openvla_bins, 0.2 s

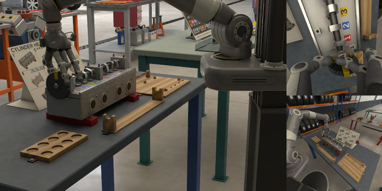R -328 -76 1733, 5 97 25, 72 14 -68, 8, tips 0 -18 157, 30 95 176, 0 13 160, -30 95 176. Base. Camera 614, -1 -96 -29

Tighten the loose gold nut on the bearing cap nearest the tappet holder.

128 128 128 128 128 128 15 128 122 130 128 129 128 128 138 133 128 129 128 128 128 128
